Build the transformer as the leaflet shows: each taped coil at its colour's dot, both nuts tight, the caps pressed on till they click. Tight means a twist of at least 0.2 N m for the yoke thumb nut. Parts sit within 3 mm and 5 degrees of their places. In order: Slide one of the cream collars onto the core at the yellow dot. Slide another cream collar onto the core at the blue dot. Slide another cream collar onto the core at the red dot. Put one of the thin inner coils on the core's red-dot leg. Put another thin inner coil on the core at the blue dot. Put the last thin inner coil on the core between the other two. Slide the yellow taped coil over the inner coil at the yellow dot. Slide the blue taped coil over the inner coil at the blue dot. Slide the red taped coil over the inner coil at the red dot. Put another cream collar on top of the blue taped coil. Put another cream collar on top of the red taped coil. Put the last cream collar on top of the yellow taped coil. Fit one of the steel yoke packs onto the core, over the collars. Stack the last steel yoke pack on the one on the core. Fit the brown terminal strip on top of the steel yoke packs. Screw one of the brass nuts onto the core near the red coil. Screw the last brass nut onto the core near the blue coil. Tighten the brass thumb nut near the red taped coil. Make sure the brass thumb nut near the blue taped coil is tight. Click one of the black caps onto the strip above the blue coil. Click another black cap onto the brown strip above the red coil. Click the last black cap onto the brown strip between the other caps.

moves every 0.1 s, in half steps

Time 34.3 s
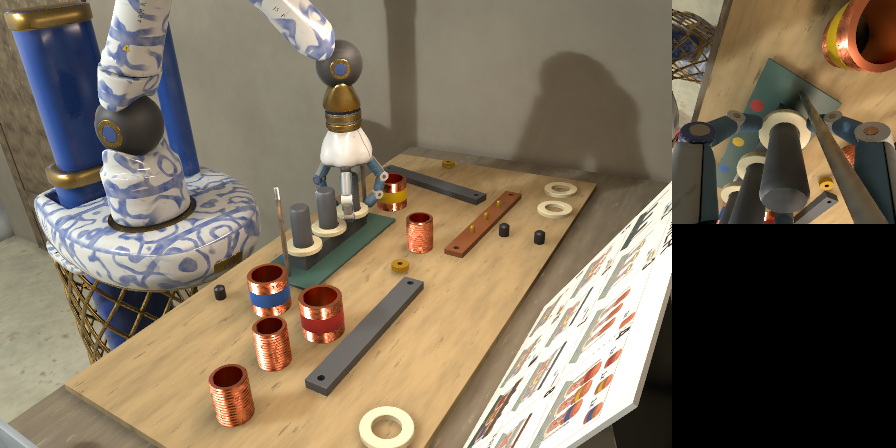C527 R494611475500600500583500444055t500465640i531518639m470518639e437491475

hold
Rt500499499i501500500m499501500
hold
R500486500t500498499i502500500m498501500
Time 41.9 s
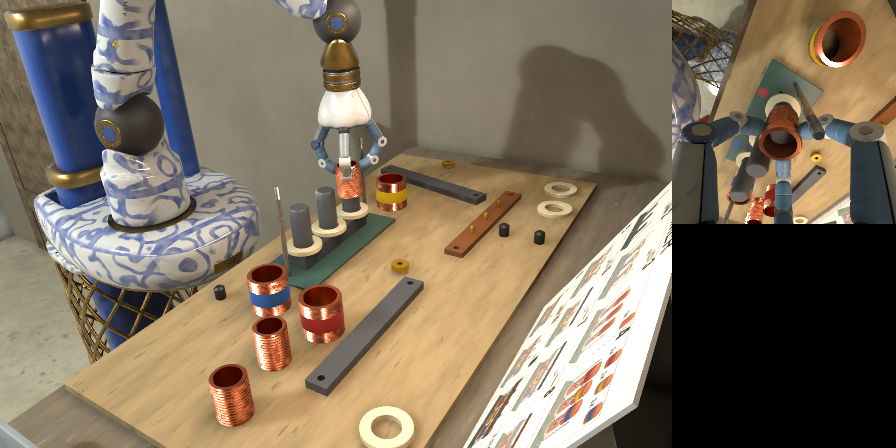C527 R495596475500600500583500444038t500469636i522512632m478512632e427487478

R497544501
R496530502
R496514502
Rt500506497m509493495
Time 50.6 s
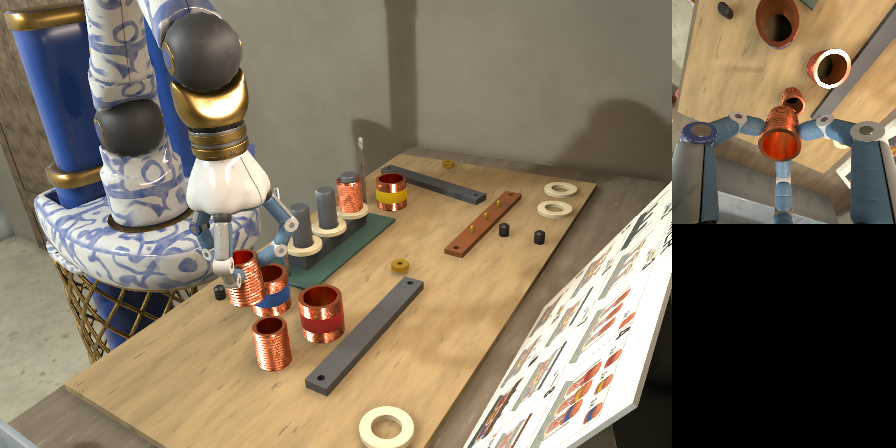C527 R463586393501600499583499444038t500469636i522512631m478512631e424491454

R519436586
R520438587
R519440588
R519442588
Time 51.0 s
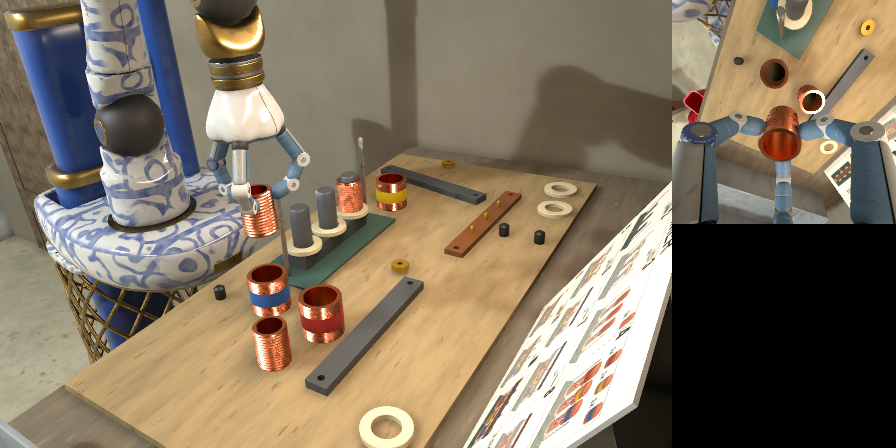C527 R467573411501600499583499444038t500469636i522512631m478512631e417486468

R520446594
R520452594t500507497i492496496m508496496
R521462597
R523474598
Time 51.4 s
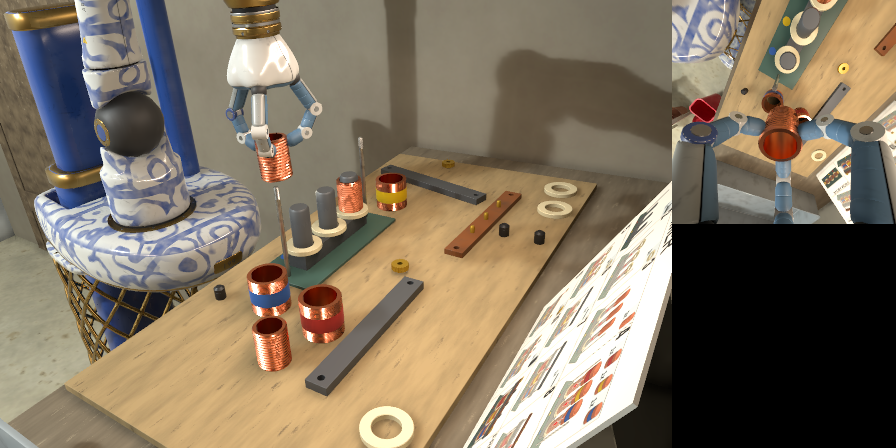C527 R471564431501600499583499444038t500469636i522512631m478512631e409483479

R519494588
R516518575
R511544553
R508568531
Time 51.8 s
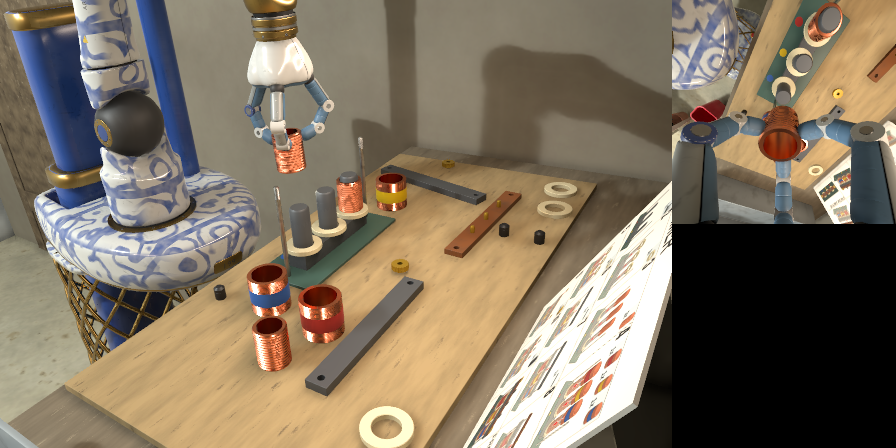C527 R474570445500600499583499444038t500469636i522512631m478512631e407483483

R503574514
R501568506
R501548503
R500522500
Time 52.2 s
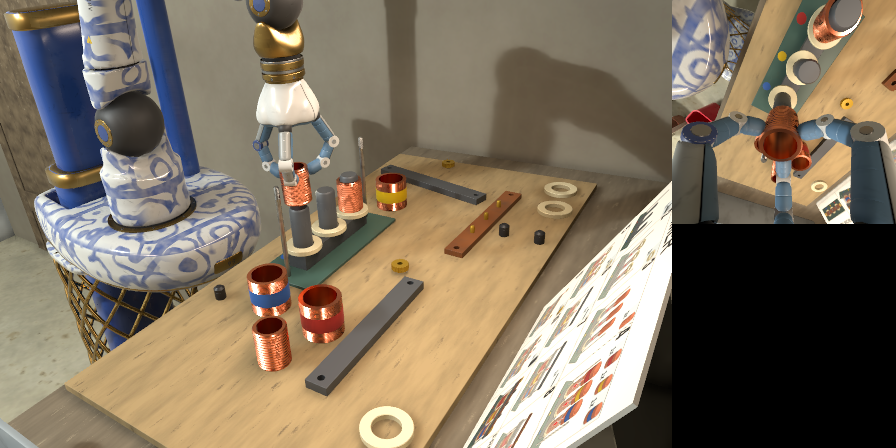C527 R475583446500600500583500444038t500469636i522512631m478512631e411484480

hold
hold
R500498500
Ri493496497m508496497
hold
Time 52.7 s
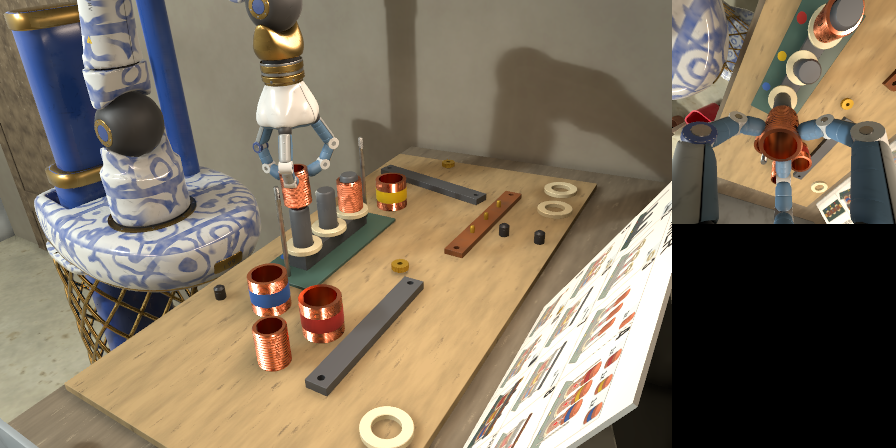C527 R475583446500600500583500444038t500469636i522512632m478512632e411484480

hold
R498506503
R498512506
R500516504
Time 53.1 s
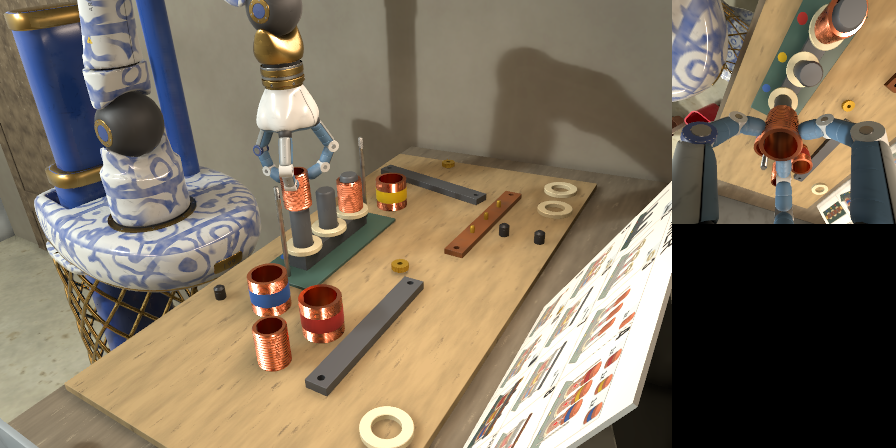C527 R475585447500600500583500444038t500469636i522512632m478512632e411484480

R499518502
R500528500
R500540500
R500552500
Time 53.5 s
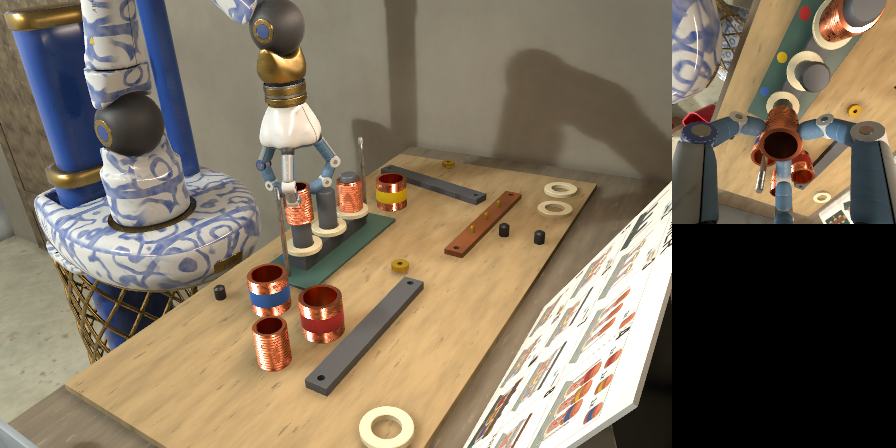C527 R475593447500600500583500444038t500469636i522512632m478512632e414484478

R499558502
R499548502
R499532502
R499516502
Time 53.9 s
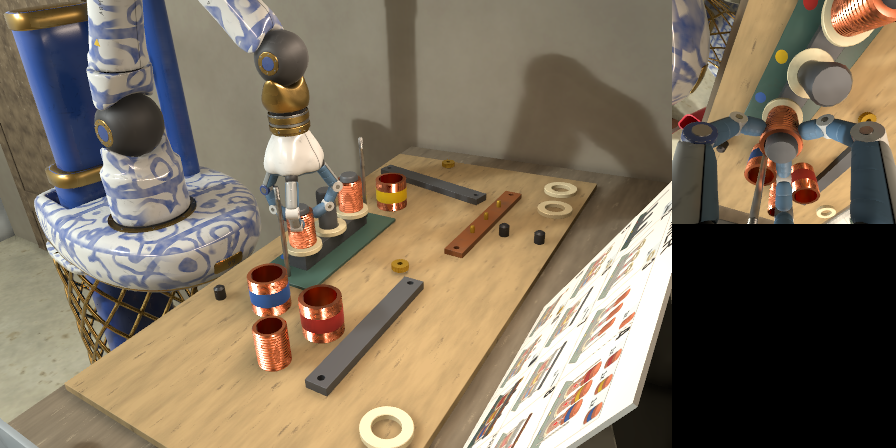C527 R475602447500600500583500444038t500470635i522512632m478513632e420485474

hold
hold
R500498500
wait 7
R500500500t500505498i495497498m505496497
Rt500501499i498499499m502499499
R499502502t500499500i501500500m499500500
Rt500499500i501501500m499501500
